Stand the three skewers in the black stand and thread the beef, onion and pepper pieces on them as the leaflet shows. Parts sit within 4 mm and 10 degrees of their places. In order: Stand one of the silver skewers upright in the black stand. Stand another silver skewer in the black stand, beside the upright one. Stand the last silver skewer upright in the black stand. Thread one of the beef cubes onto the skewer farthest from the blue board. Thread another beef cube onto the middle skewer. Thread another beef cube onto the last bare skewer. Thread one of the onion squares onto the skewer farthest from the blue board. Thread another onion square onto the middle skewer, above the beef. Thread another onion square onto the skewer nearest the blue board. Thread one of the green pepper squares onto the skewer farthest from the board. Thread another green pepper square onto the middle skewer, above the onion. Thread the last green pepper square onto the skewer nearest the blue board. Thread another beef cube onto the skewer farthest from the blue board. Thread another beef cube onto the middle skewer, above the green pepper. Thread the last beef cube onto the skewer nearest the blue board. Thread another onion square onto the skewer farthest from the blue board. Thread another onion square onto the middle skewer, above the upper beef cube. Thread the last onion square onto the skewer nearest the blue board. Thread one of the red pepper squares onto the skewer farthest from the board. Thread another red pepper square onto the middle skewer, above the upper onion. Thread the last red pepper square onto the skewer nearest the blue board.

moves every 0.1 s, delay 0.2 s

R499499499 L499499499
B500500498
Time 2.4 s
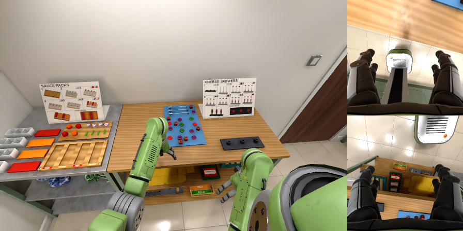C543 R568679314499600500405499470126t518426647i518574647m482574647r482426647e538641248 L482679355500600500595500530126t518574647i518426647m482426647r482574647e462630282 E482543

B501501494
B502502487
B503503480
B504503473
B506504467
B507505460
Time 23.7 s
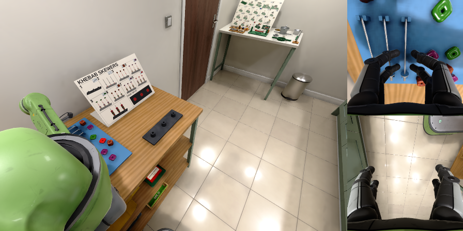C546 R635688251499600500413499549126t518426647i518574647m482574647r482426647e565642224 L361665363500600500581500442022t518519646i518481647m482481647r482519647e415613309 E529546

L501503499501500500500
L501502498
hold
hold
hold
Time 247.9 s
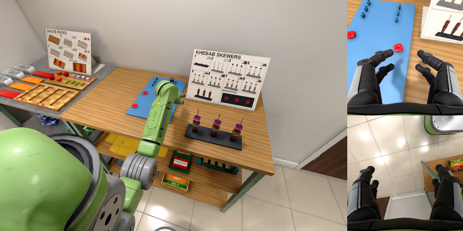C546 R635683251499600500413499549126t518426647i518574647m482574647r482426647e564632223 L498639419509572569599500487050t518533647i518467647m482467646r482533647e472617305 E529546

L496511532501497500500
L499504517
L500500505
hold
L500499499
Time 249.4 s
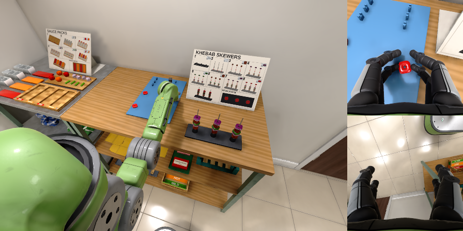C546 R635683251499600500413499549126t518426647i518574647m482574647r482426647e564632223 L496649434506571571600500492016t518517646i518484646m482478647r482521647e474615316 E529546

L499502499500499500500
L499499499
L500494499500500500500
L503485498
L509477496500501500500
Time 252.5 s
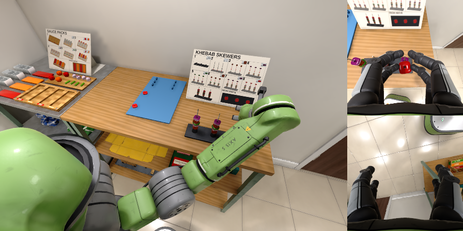C546 R635683251499600500413499549126t518426647i518574647m482574647r482426647e564632223 L570606350523571567594500467008t518513645i518489644m482479647r482521646e496603281 E529546

hold
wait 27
L502499509
L505499517
L506501519
L504502515
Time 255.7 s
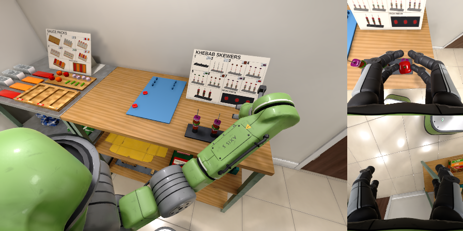C546 R635683251499600500413499549126t518426647i518574647m482574647r482426647e564632224 L571606354523571567594500467008t518513645i518489644m482479647r482521646e498602283 E529546

L502503509
L500503504
L499505501
L499506500
L499507500
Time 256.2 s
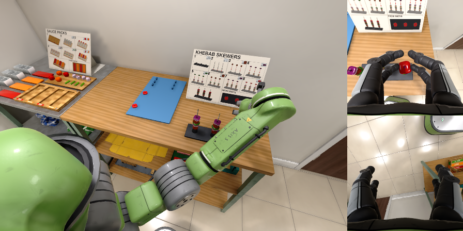C546 R635683251499600500413499549126t518426647i518574647m482574647r482426647e564632223 L573608359523571567594500467008t518513645i518489644m482479647r482521646e500602286 E529546

L498508500
L498513499
L498518499
L499521500
L499520500
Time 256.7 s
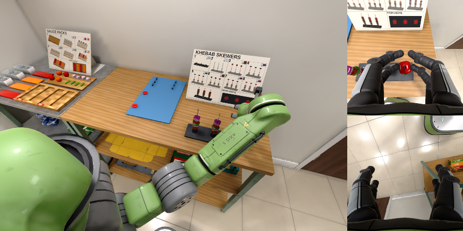C546 R635683251499600500413499549126t518426647i518574647m482574647r482426647e564632223 L573614359523571567594500467008t518513645i518489644m482479647r482521646e498606285 E529546

L499515500
L498510499
L498505499
L498503499
L499501500
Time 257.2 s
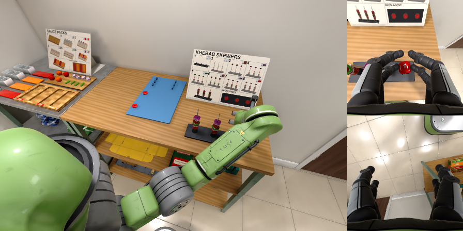C546 R635683251499600500413499549126t518426647i518574647m482574647r482426647e564632223 L573621359523571567594500467008t518513645i518489644m482479647r482521646e496609284 E529546

L499500500
hold
hold
hold
hold
hold
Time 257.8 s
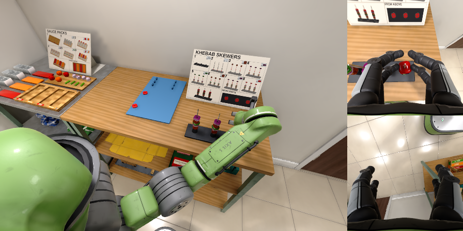C546 R635683251499600500413499549126t518426647i518574647m482574647r482426647e564632223 L573622359523571567594500467008t518513645i518489644m482479647r482521646e496609284 E529546

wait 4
Lt500502500i500498500m500506497r500494498
Lt500510501i500489502m500498499r500502499
Lt500518502i500480503m500490500r500510500
L498497499t500518501i500480502m500488500r500512500
L498487499t500511501i500486501m500489501r500511501
L498476498t500505500m500494500r500506500
L493467488m500498500r500502500
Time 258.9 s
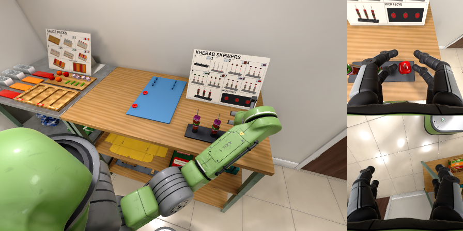C546 R635683251499600500413499549126t518426647i518574647m482574647r482426647e564632223 L573621359523571567594500467044t518531646i518471647m482470646r482530646e496608284 E529546

L485464481500499500500
L473474500500498500500
L462488528500497500500
L456498544500496500500
L456502546500495500500
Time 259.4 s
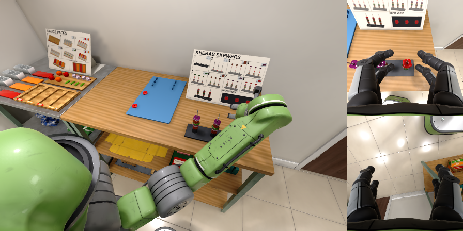C546 R634683252499600500413499549126t518426647i518574647m482574647r482426647e564632224 L565607358522570567595500469050t518533646i518467647m482467647r482533646e493604285 E529546

L456505544500495500500
L456507542500495500500
L456507542500495500500
L456508542501495500500
L456510542501495500500
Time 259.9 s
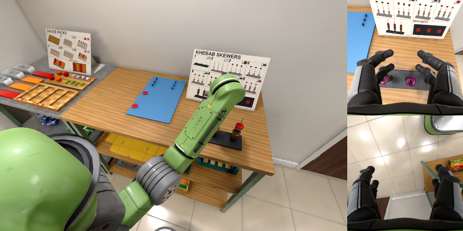C546 R635683251499600500413499549126t518426647i518574647m482574647r482426647e564632223 L542609381517571568597500476051t518533646i518467647m482467647r482533646e486606292 E529546

L456511542500495500500
L455510542500495500500
L456512541501494500500
L456513540501494500500
L455513540501495500500
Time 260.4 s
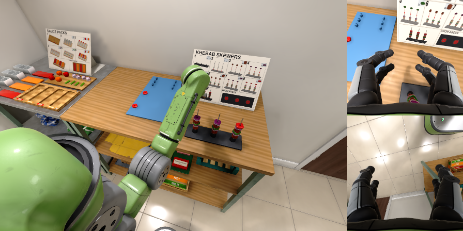C546 R635683251499600500413499549126t518426647i518574647m482574647r482426647e564632223 L520615404511571569599500485051t518533646i518467647m482467647r482533646e480607302 E529546

L455514540501495500500
L455515539501495500500
L455515539501495500500
L455516538501495500500
L454517537501495501500
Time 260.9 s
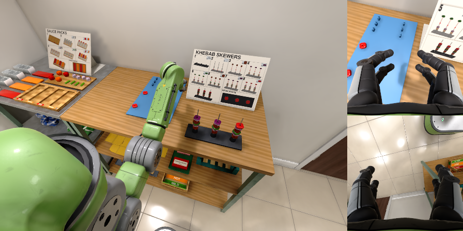C546 R635683251499600500413499549126t518426647i518574647m482574647r482426647e564632223 L496623426504571570600499494051t518533646i518467647m482467647r482533646e473605314 E529546

L454518535501495501500
L454520534501495500500
L454521532501496500500
L453523528501496500500
L454524523501497500500
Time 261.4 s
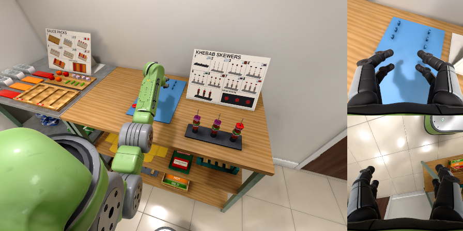C546 R635683251499600500413499549126t518426647i518574647m482574647r482426647e564632223 L472633445498571570600500503051t518533646i518467647m482467647r482533646e465602327 E529546

L462523513
L472519505
L485512500
hold
hold
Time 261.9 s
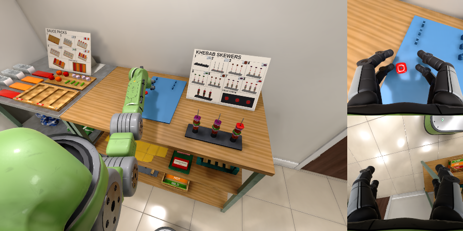C546 R635683251499600500413499549126t518426647i518574647m482574647r482426647e564632223 L452644454496571570600500507051t518533646i518467647m482467647r482533646e458601332 E529546

L501498499
L500500499t500498500i500503500m500503500r500498500
L500506499t500492500i500508500m500508500r500492500
L500511499500501500500t500488500i500512500m500512500r500488500
L500510499t500488500i500512500m500512500r500488500
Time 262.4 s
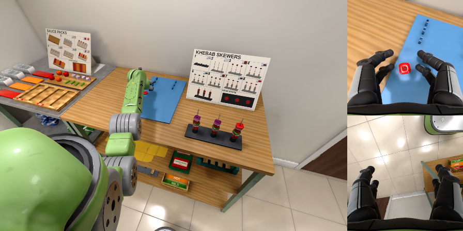C546 R635683251499600500413499549126t518426647i518574647m482574647r482426647e564632223 L451645454495571571600500507049t518533646i518468647m482468647r482533646e458601333 E529546

L500507498t500488500i500512500m500512500r500488500
L500504498t500498499i500503499m500503499r500497499
Lt500498498i500506497m500507497r500493497
Lt500499499m500508497r500493497
hold
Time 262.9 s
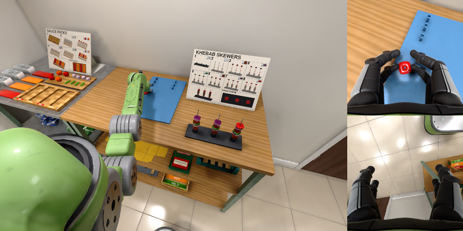C546 R635683251499600500413499549126t518426647i518574647m482574647r482426647e564632223 L452649454496570571600500506020t518518646i518482646m482478647r482522647e457603333 E529546

Lt500499500i500502500
L500501499
L500498499
L501494498
L504485495500501500500
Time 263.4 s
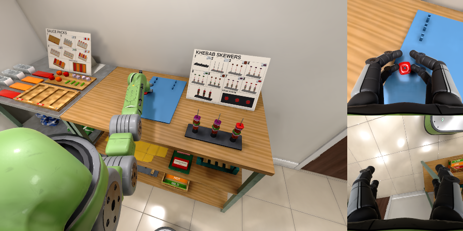C546 R635683251499600500413499549126t518426647i518574647m482574647r482426647e564632223 L452649454496571570600500506014t518517645i518486644m482479646r482521646e458602333 E529546

L509477489
L521472478501502500500
L532472467500503500500
L538473460500505500500
L541473458500505500500
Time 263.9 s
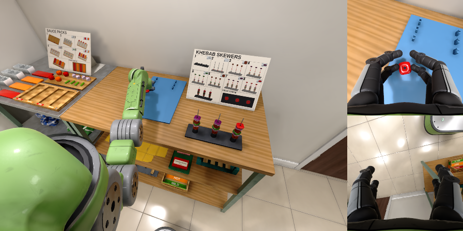C546 R635683251499600500413500549126t518426647i518574647m482574647r482426647e564632223 L460638446498570571600500503014t518517645i518487644m482479646r482521646e461605324 E529546

L541475458499505500500
L541475459499506500500
L542477458499506500500
L542477458499506500500
L542478457499506500500
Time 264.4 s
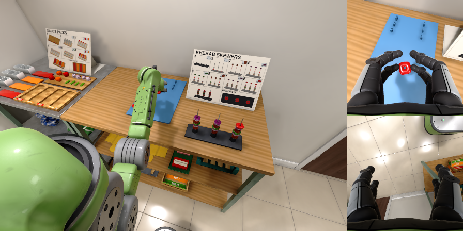C546 R635683251499600500413499549126t518426647i518574647m482574647r482426647e564632223 L481625424505570571600501493014t518517645i518487644m482479646r482521646e467609308 E529546

L542479457499506499500
L542480457499506499500
L542481457499506500500
L543482456499506500500
L543483456499506500500
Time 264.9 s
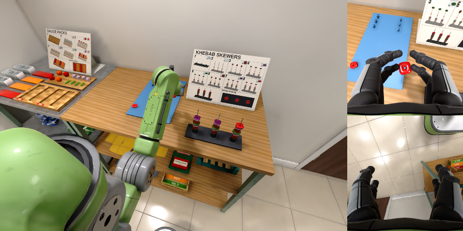C546 R635683251499600500413499549126t518426647i518574647m482574647r482426647e564632223 L503615402512570570598501483014t518517645i518487644m482479646r482521646e472608295 E529546

L543485456499506500500
L543487456499506500500
L544488456499506499500
L544490456499505499500
L543493455499505500500
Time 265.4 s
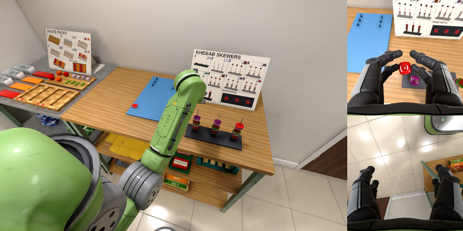C546 R635683251499600500413499549126t518426647i518574647m482574647r482426647e564632224 L526607379519570569596500473014t518517645i518487644m482479646r482521646e477609286 E529546

L542496456499505500500
L536499463
L527500472
L515501484
Le515521508
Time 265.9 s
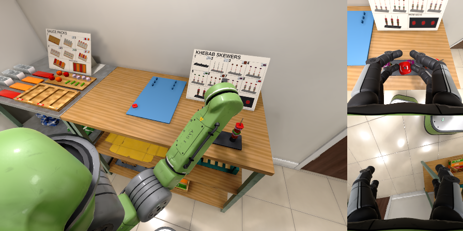C546 R635683251499600500413499549126t518426647i518574647m482574647r482426647e564632224 L546605359523571567594500467014t518517645i518487644m482479646r482521646e482608281 E529546

hold
hold
hold
hold
hold
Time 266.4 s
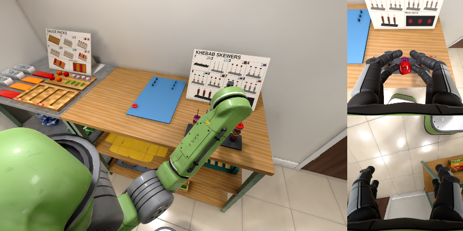C546 R635683251499600500413499549126t518426647i518574647m482574647r482426647e564632224 L547606358523571567594500467014t518517645i518487644m482479646r482521646e483608280 E529546

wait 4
L502499509
L505499518501499500500
L506500520
L505502516
L502503510
L500504504
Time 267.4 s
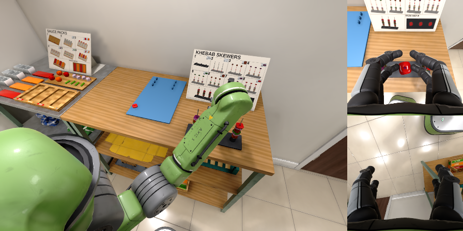C546 R635683251499600500413499549126t518426647i518574647m482574647r482426647e564632223 L550606364522571567595500468014t518517645i518487644m482479646r482521646e486607285 E529546

L499505501
L498506500
L499507499
L499508499
L499513499
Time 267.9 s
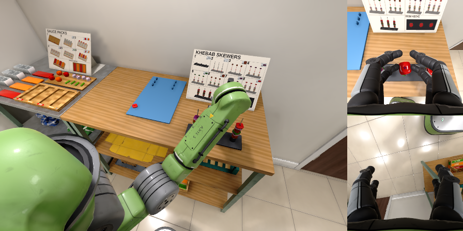C546 R635683251499600500413499549126t518426647i518574647m482574647r482426647e564632224 L550609367523570567595500468014t518517645i518487644m482479646r482521646e486608285 E529546

L499518500
L498521500
L498520499
L499515499
L499510499
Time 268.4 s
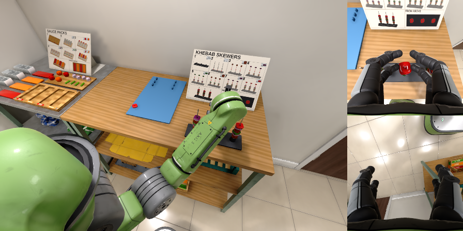C546 R635683251499600500413499549126t518426647i518574647m482574647r482426647e564632223 L550617367522570567595501468014t518517645i518487644m482479646r482521646e484613283 E529546

L499505500
L499502499
L499501499
hold
hold
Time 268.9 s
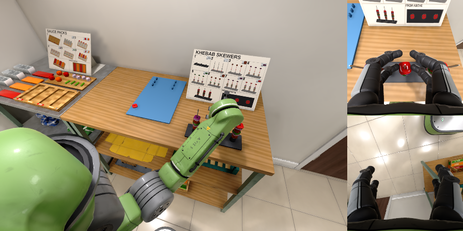C546 R635683251499600500413499549126t518426647i518574647m482574647r482426647e564632223 L550622366523570567595500468014t518517645i518487644m482479646r482521646e483614282 E529546

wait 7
L498500500i500499500m500506498r500494498
Lt500506500i500493501m500500499r500500499
Lt500512501i500485502m500492500r500508500e507512506
L499496499t500515502i500482502m500489501r500511501
L499487499m500489501r500511501
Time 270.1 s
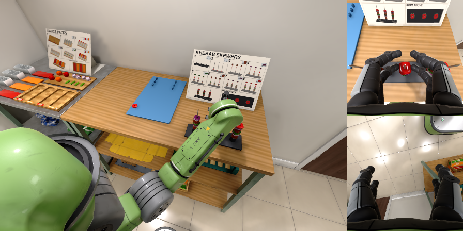C546 R635683251499600500413499549126t518426647i518574647m482574647r482426647e564632224 L550622367523570567595500468025t518522645i518481645m482478646r482523646e483615282 E529546

L498477497m500494501r500506501
L494468485m500497500
L486463475i500499500
L468470482499497500500
L451481498499494500500
